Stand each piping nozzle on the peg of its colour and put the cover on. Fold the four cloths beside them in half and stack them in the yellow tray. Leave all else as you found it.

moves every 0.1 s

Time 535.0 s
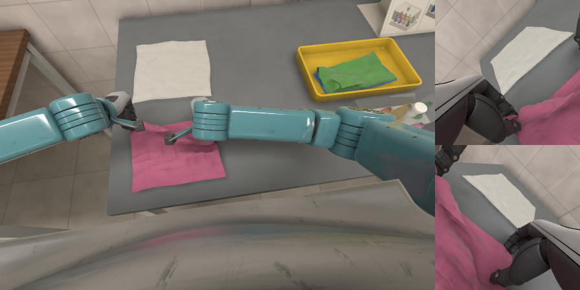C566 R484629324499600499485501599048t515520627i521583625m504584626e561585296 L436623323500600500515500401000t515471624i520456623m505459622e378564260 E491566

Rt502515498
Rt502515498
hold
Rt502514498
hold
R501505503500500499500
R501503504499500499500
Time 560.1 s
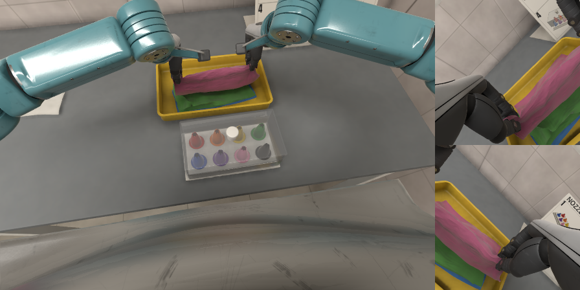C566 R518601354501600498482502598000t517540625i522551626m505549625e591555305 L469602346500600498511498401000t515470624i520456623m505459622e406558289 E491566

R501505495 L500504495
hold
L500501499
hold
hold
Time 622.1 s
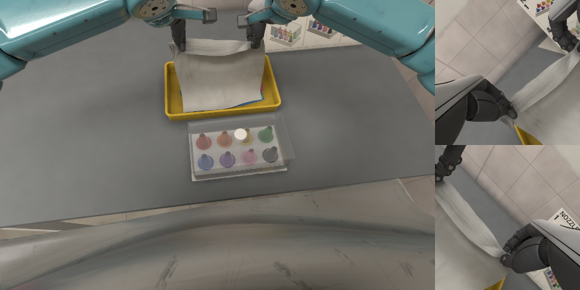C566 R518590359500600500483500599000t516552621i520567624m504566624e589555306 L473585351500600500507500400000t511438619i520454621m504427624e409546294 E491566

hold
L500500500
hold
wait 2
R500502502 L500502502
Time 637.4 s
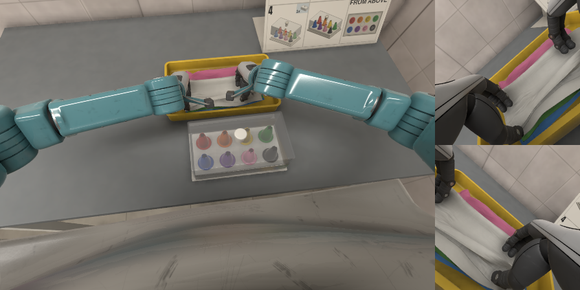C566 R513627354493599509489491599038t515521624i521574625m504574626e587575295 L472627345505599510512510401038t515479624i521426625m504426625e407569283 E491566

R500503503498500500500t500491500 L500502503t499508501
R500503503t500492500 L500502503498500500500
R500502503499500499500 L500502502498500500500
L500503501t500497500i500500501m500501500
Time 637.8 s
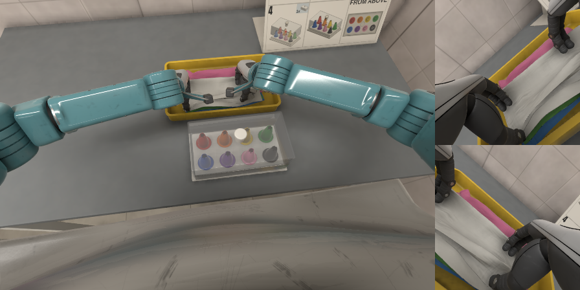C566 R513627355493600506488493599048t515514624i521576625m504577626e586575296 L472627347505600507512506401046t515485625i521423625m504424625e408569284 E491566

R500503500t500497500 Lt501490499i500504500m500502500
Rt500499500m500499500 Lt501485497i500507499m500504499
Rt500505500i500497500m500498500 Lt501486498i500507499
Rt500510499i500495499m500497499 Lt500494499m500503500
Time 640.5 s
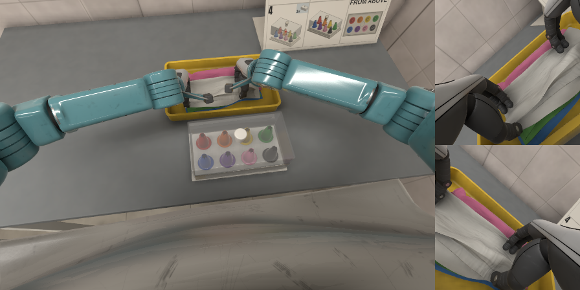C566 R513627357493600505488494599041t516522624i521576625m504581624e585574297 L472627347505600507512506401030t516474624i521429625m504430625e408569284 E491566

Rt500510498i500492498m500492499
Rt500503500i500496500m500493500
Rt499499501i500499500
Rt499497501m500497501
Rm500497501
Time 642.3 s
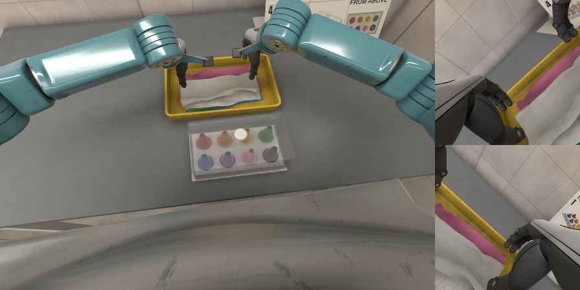C566 R518608363498600501488499599060t515509625i521584626m504584625e586566302 L471609354501600501511501401043t515482624i521424626m504424625e409559290 E491566

R506486507499500498500 L499486509498500502500
R505490506 L499489507
R503493504499500499500 L500493505
R502496502 L500496503
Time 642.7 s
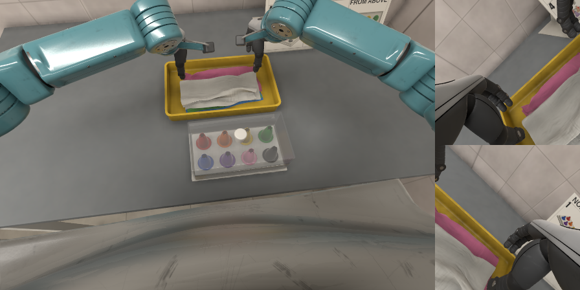C566 R520605365500600500488500599060t515509625i521584626m504585625e586563304 L470605356500600499511499401043t515482624i521424626m504424625e411556292 E491566

hold
hold
hold
R500504501t500507500i500495500m500494500 L500504501t500494500i500505500m500505500
R500508503t500513500i500489500m500489500 L500508502
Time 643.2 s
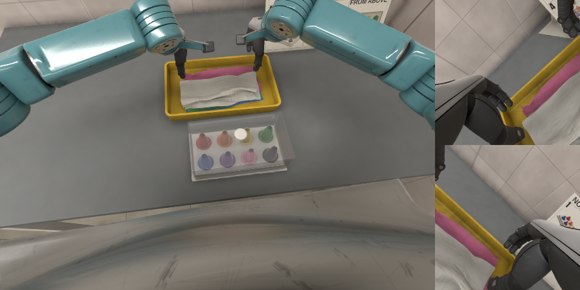C566 R520605365500600499488501599059t515510625i521584626m504584625e586563304 L470605357500600500511500401041t515482624i521425626m504425625e411556292 E491566

R501512505t500513500i500488500m500488500e499501500 L500512503t500494500i500506500m500505500
R502514506t500507500e499501500 L500514505i500502500m500501500
R503514506t500507499i500495499m500497499 L500515505t500489498i500508498m500504499
R502515506t500499500i500498500m500498500 L500515505t500499500i500502500m500501500
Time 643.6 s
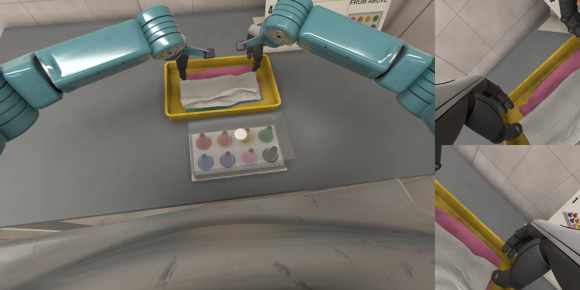C566 R521611368500600499488501599033t515523624i521571625m504572625e586564304 L470611359500600499511499401024t516472624i521434625m504431625e413558292 E491566

R502515506t500500499m500499500 L500515505t500491498i500507499m500504499
R502516506t501511497i500492498m500495499 L500515504t500504501i500497501m500500501
R501516505t500501500i500498500m500498500 L500516503
R501515504t500505500i500496500m500498500 L500516503
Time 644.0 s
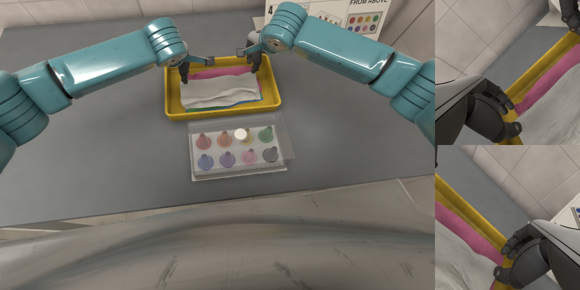C566 R522617370500600499488501599024t516528623i521566624m504569624e584566303 L471617360500600499511499401025t516472624i521433625m504432625e415561291 E491566

R501515502t501512497i500491498m500495499 L500515502
R501516501t500501500i500499500m500499500 L501515501e504503499
R500515500t499495502i500504501m500501501 L501514500
R500513500t499491503 L500512500
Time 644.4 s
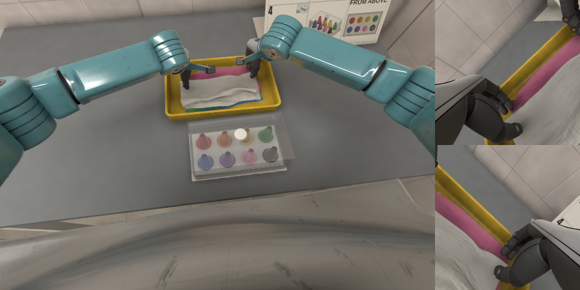C566 R522624371500600499488501599024t515528624i521566625m504568625e583569302 L471624361500600499511499401028t515475624i521432626m504431626e417563291 E491566

R500510499 L500510499
R500506500t500498500m500501500 L499506500
R500503500 L500503500
hold
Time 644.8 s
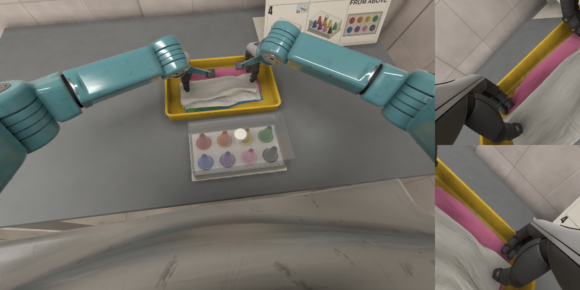C566 R522627371500600499488501599028t515525624i521568626m504569625e582570301 L471626361500600500511500401028t516475624i521432626m504431626e418564290 E491566

Lt499500500
Rt500499500
hold
L497500499
L495499499t500501500
L494498499
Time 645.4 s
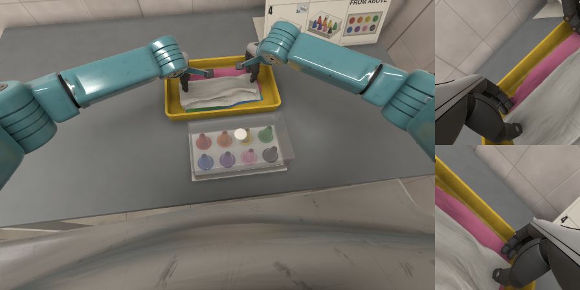C566 R522627371500600499488501599029t515525624i521568626m504569625e582570301 L469626360500600499511500401028t515475624i521432626m504431626e417564290 E491566

L494498499
hold
Rt500499500
L500500500
hold
Rt500502500i500496500m500497500 Lt500497500i500503500m500504500
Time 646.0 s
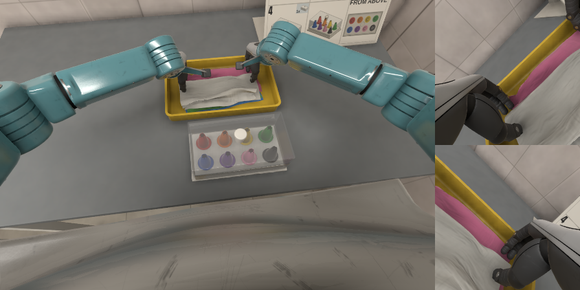C566 R522627371500600499488501599029t515525624i521568626m504569625e582570301 L468626360500600500511500401029t515475624i521432626m504431626e415564289 E491566

Rt500505500i500494500m500495500 Lt500495500i500506500m500506500
Ri500494500m500495500 Lt500495500m500506500
Rt500505500i500494500m500495500 Lt500495500i500506500m500506500
Rt500504500i500494500m500495500 Lt500496500i500506500m500506500
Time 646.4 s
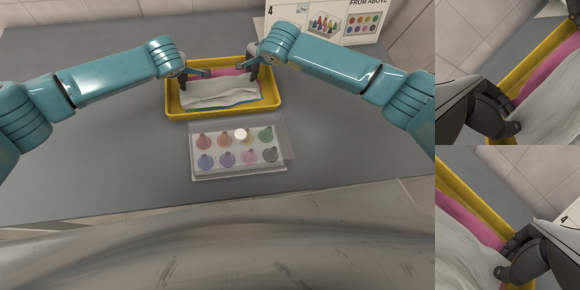C566 R522627371500600499488501599017t515530624i521561626m504563626e582570301 L468626360500600500511500401016t515470624i521438626m504439626e415564290 E491566

R500500500t500504500i500494500m500495500 Lt500496500i500506500m500506500
Rt500505500i500493500m500495500 Lt500495500i500506500m500506500
Rt500505500i500493500m500495500 Lt500495500i500507500m500506500
Rt500505500i500493499m500494500 Lt500495500i500507500m500506500
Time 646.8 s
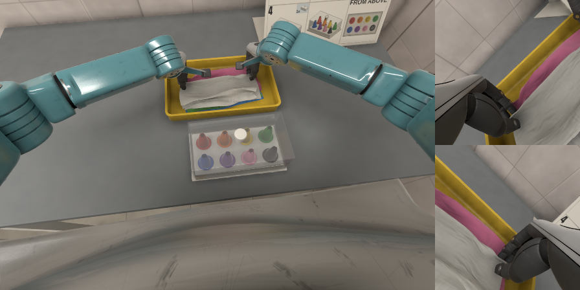C566 R522626371500600499488501599006t515534625i521554626m504557626e582570301 L468626360500600500511500401006t515466625i521444627m504445626e415564290 E491566

Rt500505500i500492499m500494500 Lt500494500i500508499m500507499
Rt500505500m500494500 Lt500493499i500509497m500508498
Rt500506500m500494500 Lt500495499i500506498m500504498
Rt500507499m500494499 Lt501485495i499511496m501506497
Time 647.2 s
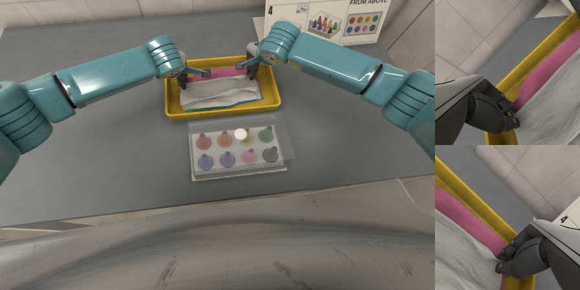C566 R522626371500600499488501599000t515536626i522550626m504551626e582570301 L468626360500600500511500401000t515464625i522449626m504450626e415564290 E491566

Rt501511497i499493497m500496498 Lt502474489i497518492m501509495
Rt502523492i498485494m500493496 Lt504466484i496523489m501512494
Rt504534484i497479489m501489493
Rt505536483i498477488m501488493 Lm501511494
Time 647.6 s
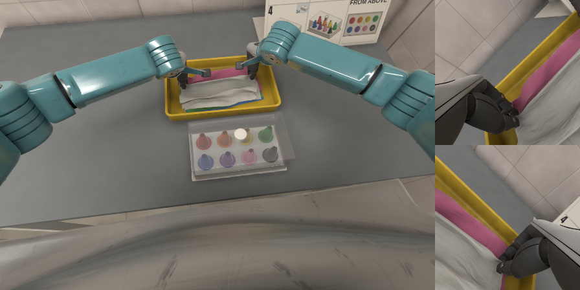C566 R522626371500600499488501599000t513538625i519550625m505550626e582570301 L468626360500600500511500401000t515463625i522450626m505452626e415564290 E491566

Lt504466484i496523489
hold
hold
hold
hold
L499501500
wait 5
R500498500 L500499500
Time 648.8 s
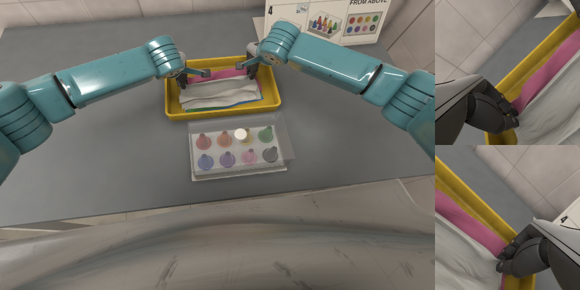C566 R522626371500600499488501599000t514538625i521550625m506550626e582570301 L468626360500600500511500401000t514463625i522450625m502452625e415564289 E491566

R500496499 L500497500
R500494499 L500494499
R500493499 L500493499
R500492499 L500493499
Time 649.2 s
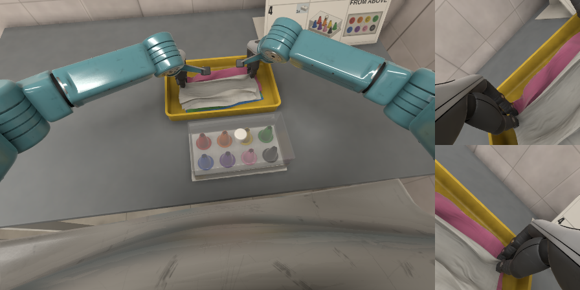C566 R522624370500600499488501599000t514538625i521550625m506550626e583569302 L468624360500600500511500401000t514463625i522450625m502452625e414564290 E491566

R500492499 L501493499
R500493499 L501493499
R500494499 L501494499
R500495499 L500495499
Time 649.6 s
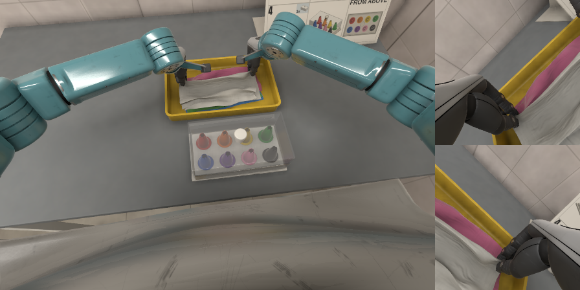C566 R522621370500600499488501599000t514538625i521550625m506549626e584568302 L468621359500600500511500401000t514463625i522450625m502452625e414563290 E491566

R500496499 L500497500
hold
hold
hold
R501497499 L501496498
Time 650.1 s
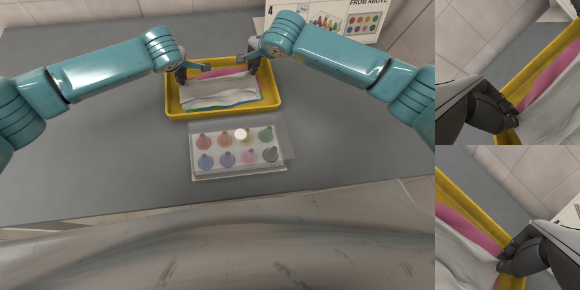C566 R522620369500600499488501599000t514538625i521550625m506550626e584568302 L468620359500600500511500401000t514463625i522450625m502452625e413562290 E491566

R501493497 L501492497
R500488495 L501488496
R500485493 L501486495
R500484493e506492502 L500484495m503510494e495491503
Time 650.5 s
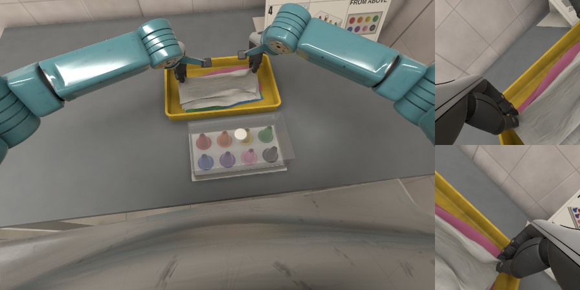C566 R522615367500600500488500599000t514538625i521550625m506549626e586567302 L469615357500600500511500401000t514463625i522450625m502452625e412561290 E491566

R500484493 L500484494
R500484493 L501484494
R501484492 L501485493499500500500
R501484492 L501485493
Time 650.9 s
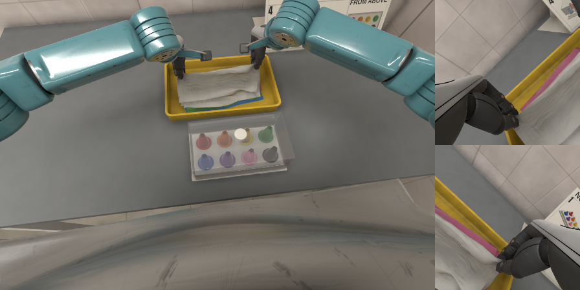C566 R522609364500600500488500599000t514538625i521550625m506549626e588564302 L469609355500600499511499401000t515463625i522450625m504452625e410557291 E491566

R501485492 L501485493
R501485492 L501485493
R501485491 L501485493
R501485491 L501485493
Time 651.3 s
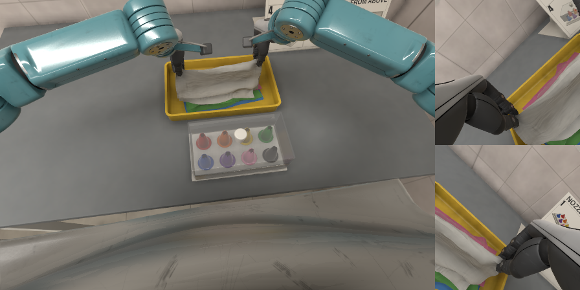C566 R523601360500600500488500599000t514538625i521550625m506549626e590562302 L470601352500600499511499401000t514463625i522450625m504452625e408555291 E491566

R501485492 L501485493
R501484493 L501484495
R501484494 L500484496
R500483495 L500483497e498489503
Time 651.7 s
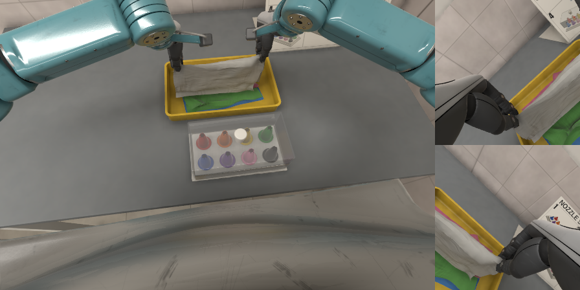C566 R523595357500600500488500599000t514538625i521550625m506549626e592560302 L470596350500600499511499401000t514463625i522450625m504452625e407553291 E491566

R500483497 L500484498
R500485498 L500485499
R501487498 L500487499
R500490498e501493502 L500490499
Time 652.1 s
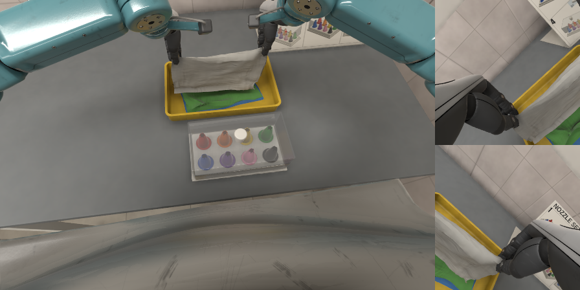C566 R523588356500600499488501599000t514538625i521550625m506550626e592557303 L470589349500600499511499401000t514463625i522450625m504452625e407549292 E491566

R500493499 L500493500
R500496500
R500499500
hold
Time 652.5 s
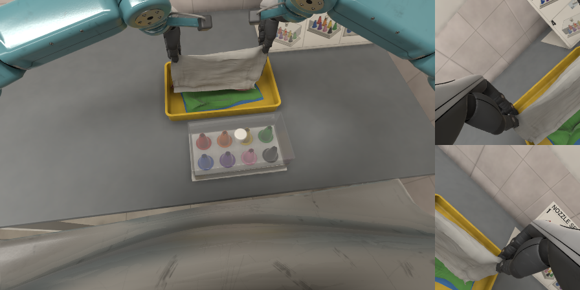C566 R523587356500600499488501599000t514538625i521550625m506550626e592556304 L470587349500600499511499401000t514463625i522450625m504452625e407548293 E491566

hold
hold
hold
hold
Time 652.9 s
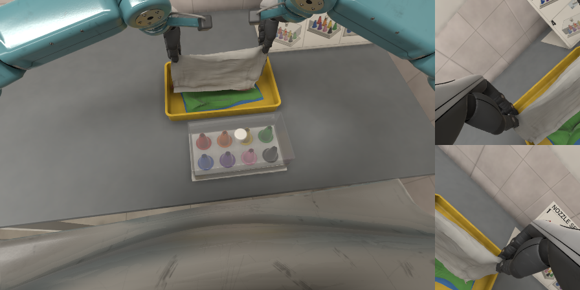C566 R523587356500600499488501599000t514538625i521550625m506550626e592556304 L470587349500600499511499401000t514463625i522450625m504452625e407548293 E491566

hold
hold
hold
hold
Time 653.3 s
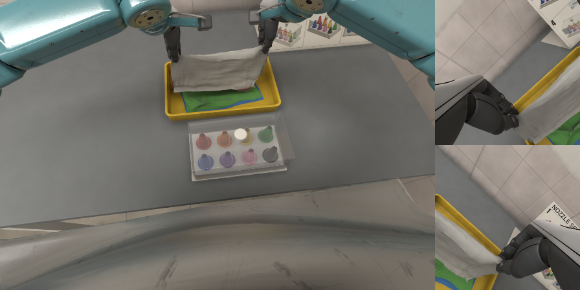C566 R523587356500600499488501599000t514538625i521550625m506550626e592556304 L470588349500600499511499401000t514463625i522450625m504452625e407548293 E491566

hold
hold
hold
hold
hold
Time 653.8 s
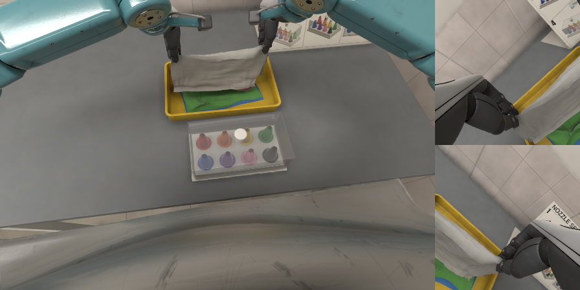C566 R523587356500600499488501599000t514538625i521550625m506550626e592556304 L470588349500600499511499401000t514463625i522450625m504452625e407548293 E491566

hold
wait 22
R500500500497500499500 L500500500497500500500
R500500501493500499500 L500500501493500499500
R500500502489500499500 L500500502489500499500
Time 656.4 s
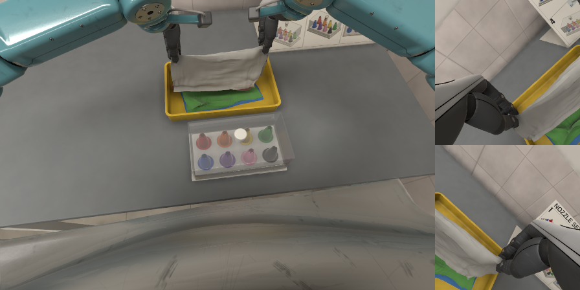C566 R523587356501600495488506599000t514538625i521550625m506550626e591555305 L470588349500600494511494401000t514462625i522450625m504452625e408548293 E491566

R500501502486500498500 L500500502486500498500
R500501501485500498500 L500500501485500498500
R499500501485500498500 L500501501485500498500
R500501501485500498500 L500501501485500498500
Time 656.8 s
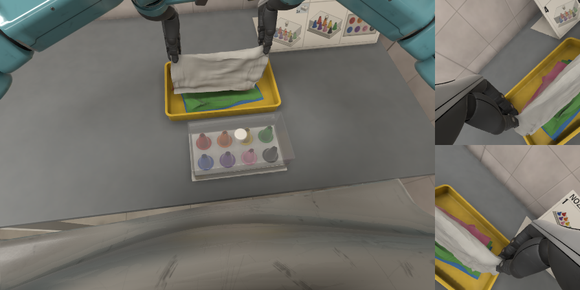C566 R523587356504596473489527596000t514538625i521550625m506550626e585553309 L470588349503596473511473404000t514462625i522450625m504452626e412546295 E491566

R500501502485500499500 L500501502485500499500
R500501502486500499500 L500501502486500499500
R500501501486500498500 L500501501486500498500
R500502500485500498500 L500501501485500498500
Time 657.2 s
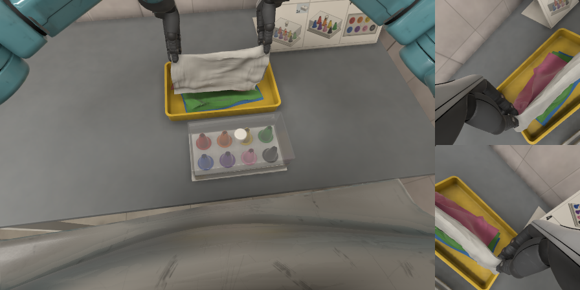C566 R523587355506588453490547588000t514538625i521550625m506550626e578551312 L470588348505588453510453413000t514462625i522451625m504452626e419544298 E491566

R499502501485500498500 L499502501485500498500
R500501501487500498500e484488508 L500502501487500499500
R500501501489500498500 L500501501489500499500
R500500500492500499500e490490505 L500500501492500499500
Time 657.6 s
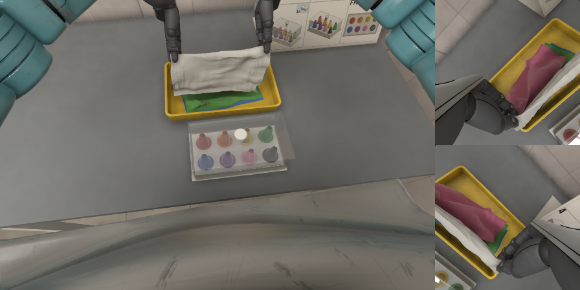C566 R523588355508577436491564576000t514538625i521550625m506550626e571547315 L470588348507577436509436424000t514462625i522451625m504452626e429541300 E491566

R500501500494500500500 L500501500494500499500
R500500500497500500500 L500500500497500500500
L500500500
R500500500
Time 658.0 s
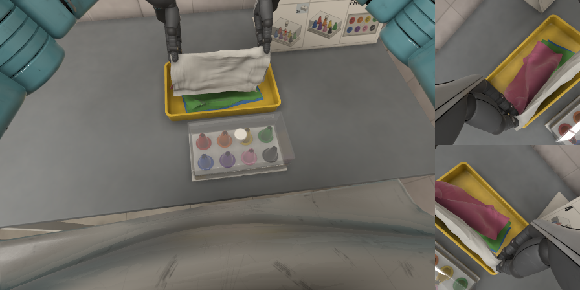C566 R523588355508573432491568572000t514538625i521550625m506550626e569546316 L470588348508573432508431428000t514462625i522451625m504452626e432540300 E491566

hold
hold
hold
hold
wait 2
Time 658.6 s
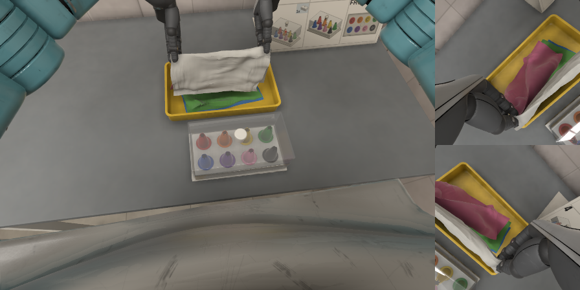C566 R523588355508573432491568573000t514538625i521550625m506550626e569546316 L470588348508573432508432427000t514462625i522451625m504452626e432540300 E491566

R500502499503500500500 L500502499503500500500
R500504497508500501500t504529487i497480490m499490494 L500504496507500501500t504471488i497520491m501509495
R499505495512500501500t503526489i498482492m499491495 L499506494512500502500t504474490i497517492
R499506493515500502500t503524491i498484493m499492496 L499508492515500502500t503477491i498516493m502507496e466511493
